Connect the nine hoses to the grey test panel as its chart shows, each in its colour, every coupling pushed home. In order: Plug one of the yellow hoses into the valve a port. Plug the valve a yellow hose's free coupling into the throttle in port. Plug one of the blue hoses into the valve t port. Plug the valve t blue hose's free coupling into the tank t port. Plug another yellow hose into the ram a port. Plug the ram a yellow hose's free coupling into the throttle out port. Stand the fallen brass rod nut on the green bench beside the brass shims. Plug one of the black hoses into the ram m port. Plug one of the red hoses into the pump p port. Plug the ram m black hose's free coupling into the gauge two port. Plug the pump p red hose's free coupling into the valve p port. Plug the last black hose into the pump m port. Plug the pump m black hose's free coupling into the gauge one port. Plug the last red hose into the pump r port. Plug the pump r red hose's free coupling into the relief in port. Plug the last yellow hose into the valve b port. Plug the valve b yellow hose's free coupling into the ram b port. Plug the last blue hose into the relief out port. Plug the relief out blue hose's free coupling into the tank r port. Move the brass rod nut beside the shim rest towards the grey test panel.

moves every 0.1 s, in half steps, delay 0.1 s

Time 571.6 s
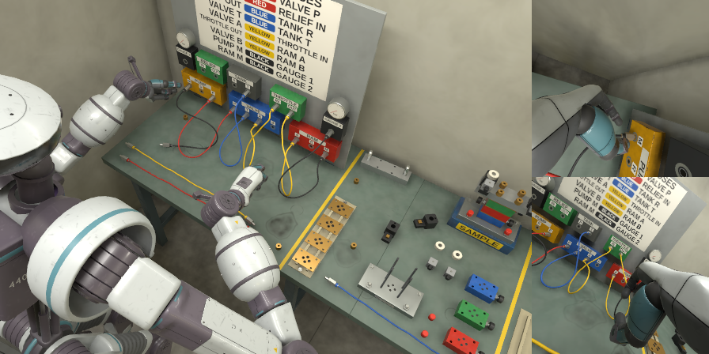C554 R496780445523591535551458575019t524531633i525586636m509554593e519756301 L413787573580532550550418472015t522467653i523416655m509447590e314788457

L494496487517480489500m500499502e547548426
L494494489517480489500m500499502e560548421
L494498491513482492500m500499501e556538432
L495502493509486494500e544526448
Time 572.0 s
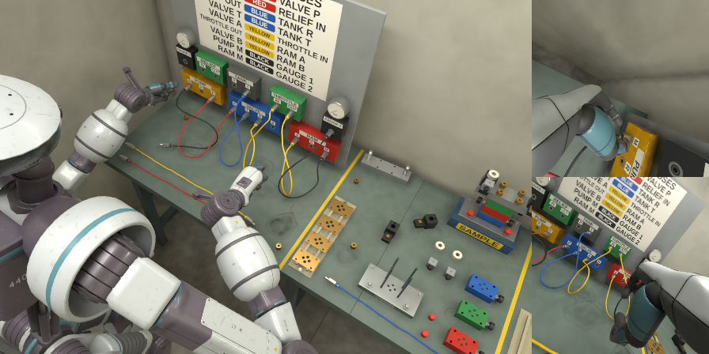C554 R496780445523591535551458575019t524531633i525586636m509554593e519756301 L411785570574517565547418468015t522467653i523416655m509446593e322797443

L497498496e526514472
hold
hold
L500500502502500500500
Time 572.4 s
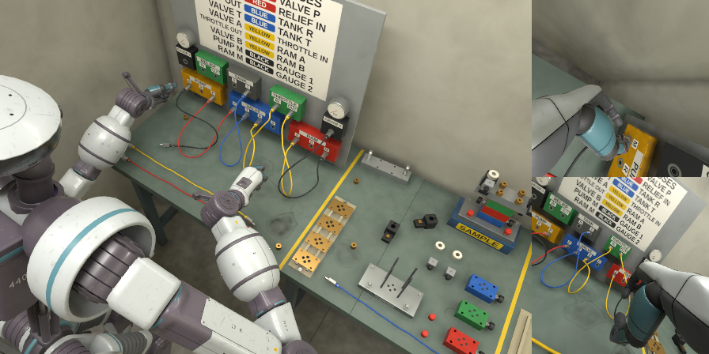C554 R496780445523591535551458575019t524531633i525586636m509554593e519756301 L410785570571514569547418468016t522467653i523416655m509446593e328801437

L500500500
hold
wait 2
Lt500502501i500498500m500500501
Lt499511503i500487502m499499514
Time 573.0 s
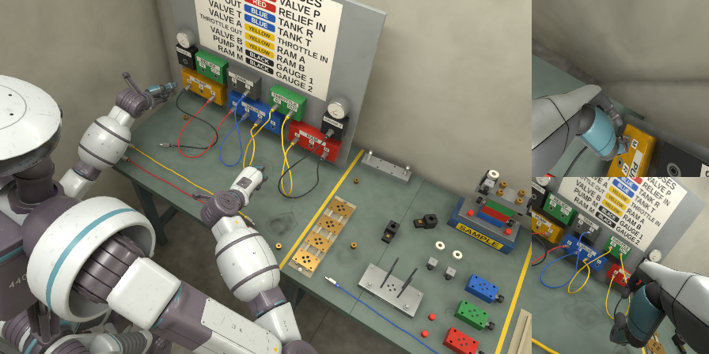C554 R496780445523591535551458575019t524531633i525586636m509554593e519756301 L410784570571514569547418467016t522467653i523416655m509446593e327801437

Lt499527503i503472502m498484540
Lt500538499i507463499m498449555
Lt501535496i507471497m500435544
Li508482496m502443519
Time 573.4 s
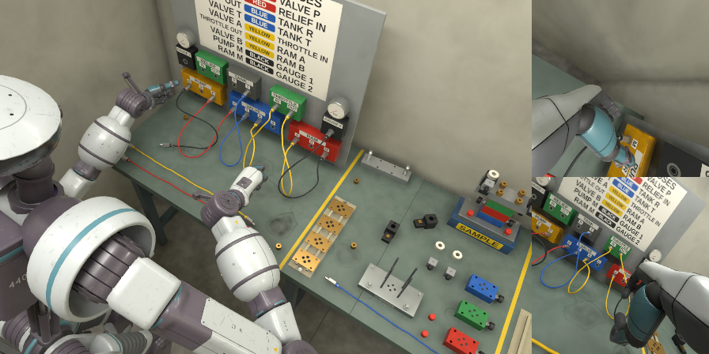C554 R496780445523591535551458575019t524531633i525586636m509554593e519756301 L410784570571514569547418467063t521492656i526388657m507429635e327801437

Li505492498m503469503
Lm502487499
hold
Lt500494501i500504501m500502500
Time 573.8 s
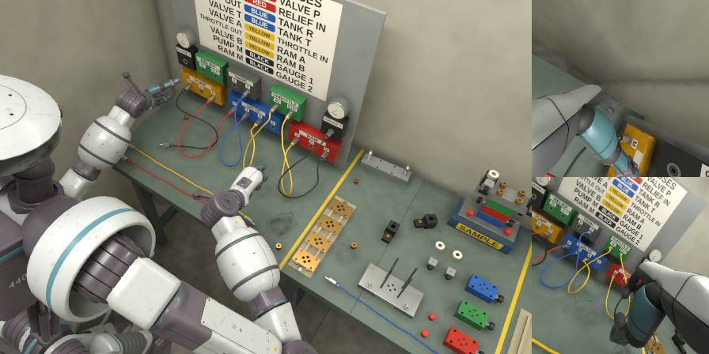C554 R496780445523591535551458575019t524531633i525586636m509554593e519756301 L410784570571514569547418467119t522514652i534370654m509371654e327801437

L502502502t500491501i500508501m500506500e511502494
L504506501t500488501i500510500m500510500e523506490
L506506501t500489500i500510500m500511500e521506491
L506506501t499489500i500510500m500511500e512502496
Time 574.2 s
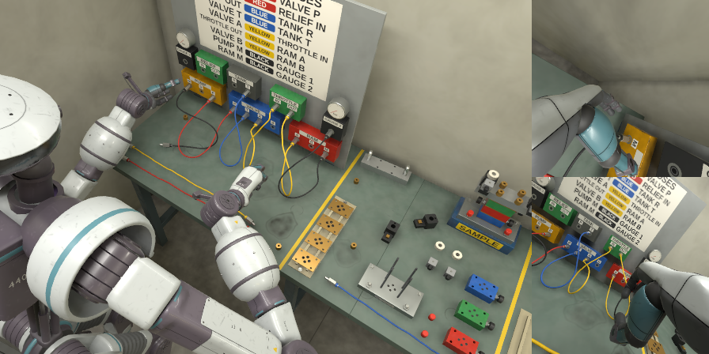C554 R496780445523591535551458575019t524531633i525586636m509554593e519756301 L411785570571514569547418467103t522503653i533380654m509379654e330801436

L504504501500498500500t499490500i500510500m500510500e506500499
L504508501t500489500i500510500m500510500
L504508501t500489500i500510500m500511500
L504504501t500489500i500511500m500511500
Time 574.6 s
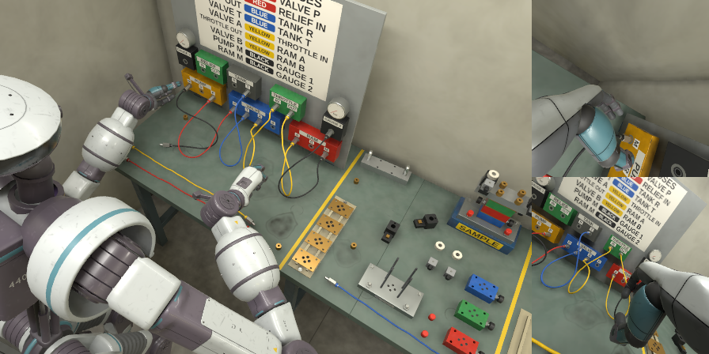C554 R496780445523591535551458575019t524531633i525586636m509554593e519756301 L412786570571514569548418468077t521489653i533393655m509392654e331802435

L504506499t500490500i500511500m500511500
L506506499t500491500i500511500m500511500
L506506501t500491500i500511500m500511500
L504504501t500492500i500505500m500505500
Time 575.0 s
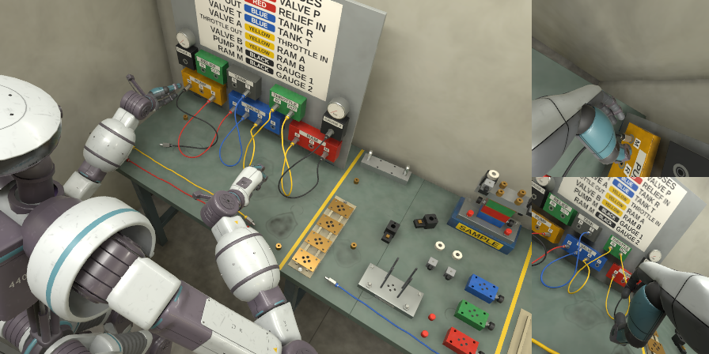C554 R496780445523591535551458575019t524531633i525586636m509554593e519756301 L413788570571514570548418468050t521477653i533407655m509406654e332802435

L504504501t500498500i500504500m500504500
L504506499t500498500m500503500
L504504499t501496499i500504499
Lt500501500i500501500m500500501
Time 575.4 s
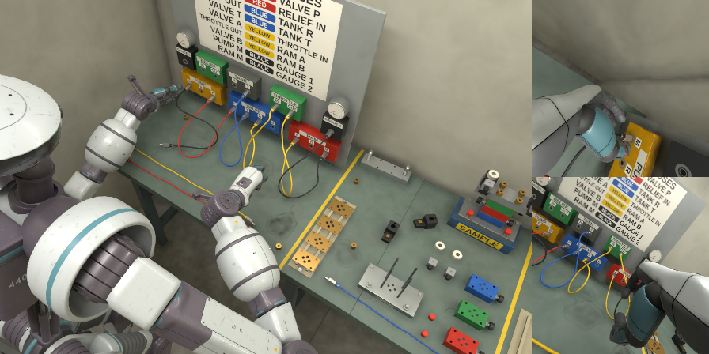C554 R496780445523591535551458575019t524531633i525586636m509554593e519756301 L414789571571514570548418468039t521472653i533413655m509412654e333802435

Lt500497500i500502500m500501500
Lt501487498i500506499m500507498
Lt500499500i501500500m500502499
Lt500504501i500497501m500499501
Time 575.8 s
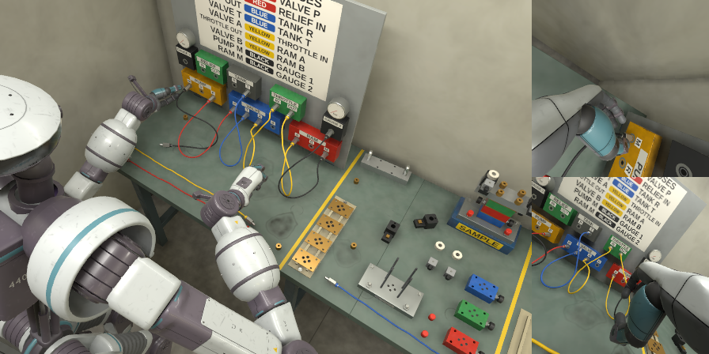C554 R496780445523591535551458575019t524531633i525586636m509554593e519756301 L414789571571514570548418468027t522464652i533417654m509416653e333802435

Li500496501
hold
Lt500501500m500499500
hold
L502502502
L515506506498500500500
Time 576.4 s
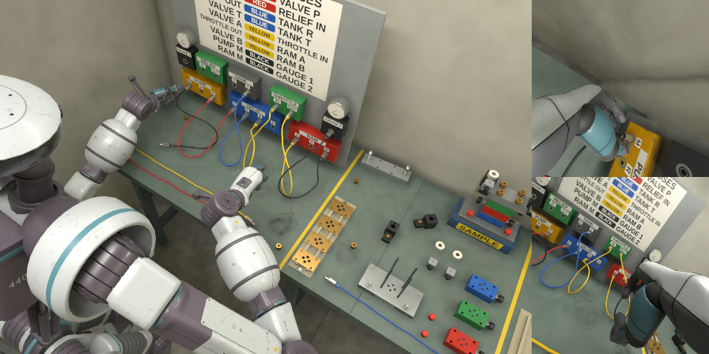C554 R496780445523591535551458575019t524531633i525586636m509554593e519756301 L414789571571514570548418468037t522471653i534413655m509413655e333802435

L528510512
L533510517
L529508518e517492518
L516504512500502500500e506494513
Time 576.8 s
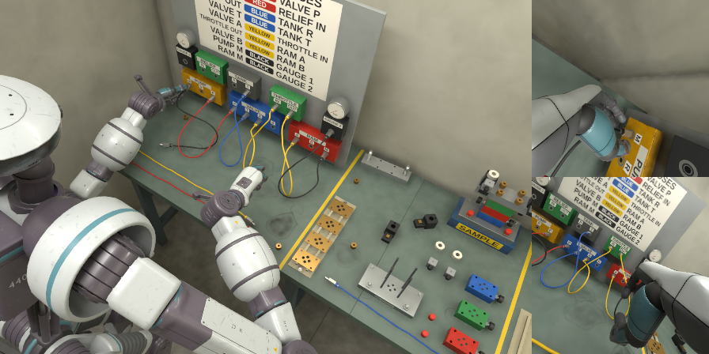C554 R496780445523591535551458575019t524531633i525586636m509554593e519756301 L420791574571514569548418468037t522471653i534413655m509413655e338801437

Le503498506
L500500500500500500500
hold
hold
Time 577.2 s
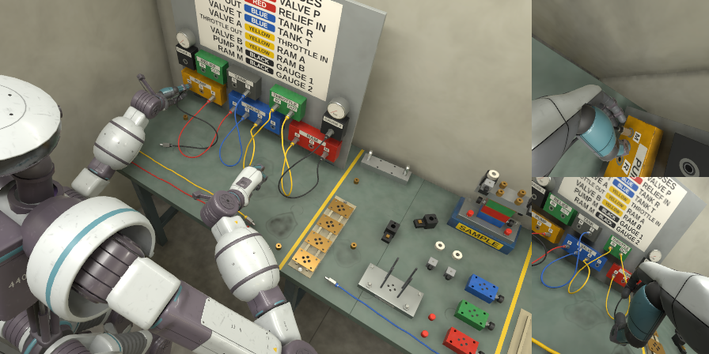C554 R495780445523591535551458575019t524531633i525586636m509554593e519756301 L421791575571514569548418468037t522471653i534413655m509413655e339801438

L500500500t500498500i500502500m500502500
Lt500494500i500505500m500505500
Li500506500m500506500
Lt500495500i500506500m500506500
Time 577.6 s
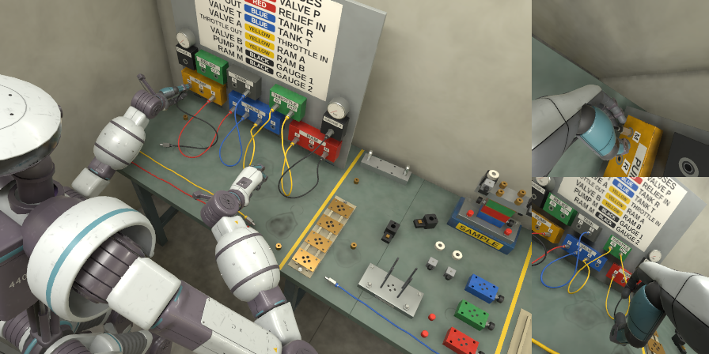C554 R496780445523591535551458575019t524531633i525586636m509554593e519756301 L421791575571514569548418468033t522469653i534415655m509415655e339801438

Lt500496500i500506500m500506500
Lt500496500i500506500m500506500
Lt500496500i500506500m500506500
Lt499495500i500506500m500506500
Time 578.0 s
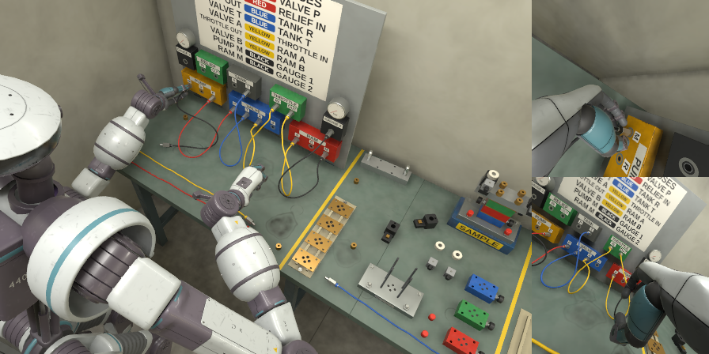C554 R496780445523591535551458575019t524531633i525586636m509554593e519756301 L421791575571514569548418468018t522462653i534424655m509424655e339801438

Lt499495500i500506500m500506500
Lt500495500i500507500m500506500
Lt500495500i500507499m500507499
Lt500499500m500504499
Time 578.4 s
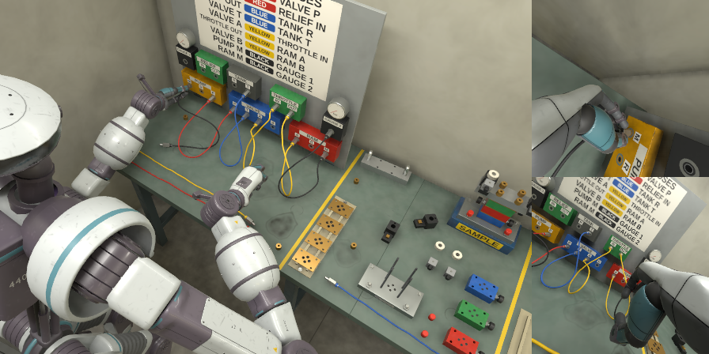C554 R496780445523591535551458575019t524531633i525586636m509554593e519756301 L421791575571514569548418468008t521457654i534429656m509429655e339801438

Lt501488496i498507497m499506496
Lt503475490i496512494m499512493
Lt504466484i495517492m498516491
Lt504470487i496516493m499512494
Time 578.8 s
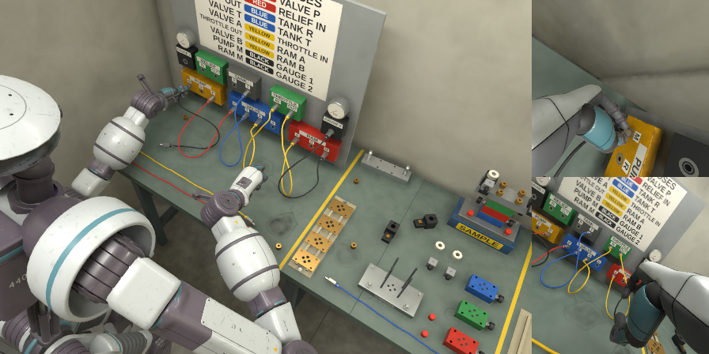C554 R496780445523591535551458575019t524531633i525586636m509554593e519756301 L421791574571514569548418468001t521454653i534432655m509433653e339801438

Li497518493m499513494
Lt504473488m500511494
Lt504472487i495519492m500511494
Lt504478490i494518493m500506496
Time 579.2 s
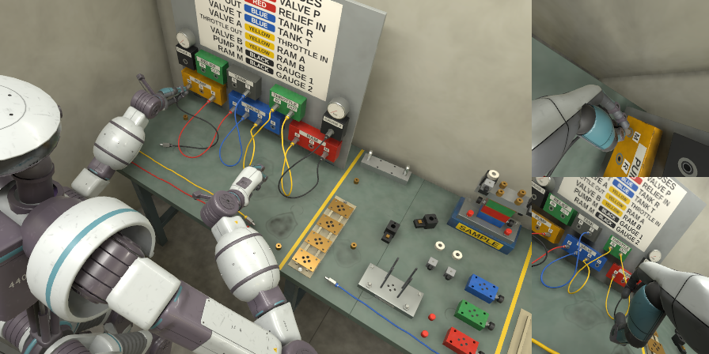C554 R496780445523591535551458575019t524531633i525586636m509554593e519756301 L421790574571514569548418468000t521445650i536432655m507441650e339801438

hold
L505504503t504478490i494519492m500506497
L507504505
L507504507
